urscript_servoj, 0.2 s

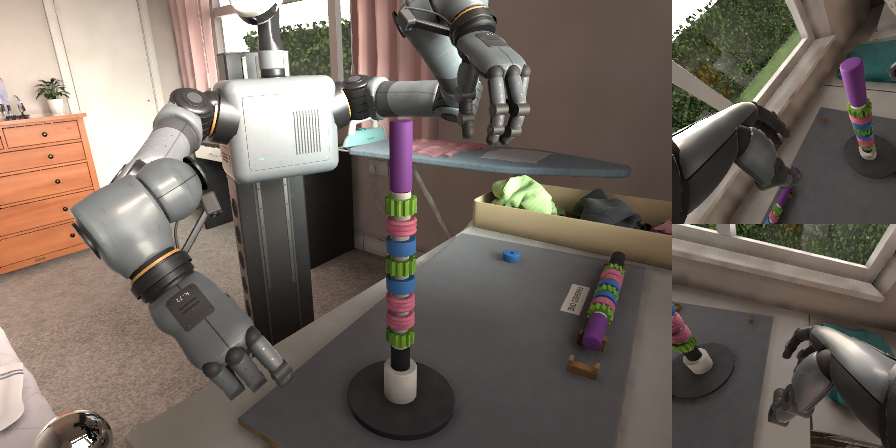R joints 54 39 -18 58 69 -74 7, 738 -278 172, -16 39 -91, 98 18 -9, 30, tips 17 14 108, 27 78 109, 6 44 74, -13 40 67. L joints 79 42 -43 87 57 -91 46, 687 85 394, 1 -3 -100, -99 11 -1, 48, tips 17 -14 123, 26 -79 125, 6 -79 125, -13 -40 66. Torso joints 609. Base. Camera 1146 -367 489, -85 40 -34, 44 89 -5
servoj([0.9358, 0.6882, -0.3194, 1.0205, 1.1963, -1.2849, 0.1198]) # right
rq_move(176) # right
set_thumb([0.017, 0.014, 0.108]) # right
set_index([0.027, 0.078, 0.109]) # right
set_middle([0.006, 0.044, 0.074]) # right
set_ring([-0.013, 0.040, 0.067]) # right
servoj([1.3769, 0.7271, -0.7442, 1.5224, 1.0011, -1.5873, 0.8060]) # left
rq_move(126) # left
set_thumb([0.017, -0.014, 0.123]) # left
set_index([0.026, -0.079, 0.125]) # left
set_middle([0.006, -0.079, 0.125]) # left
set_ring([-0.013, -0.040, 0.066]) # left
set_torso([0.609])
set_base([0.000, 0.000, 0.0000])

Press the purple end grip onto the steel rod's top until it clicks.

halt
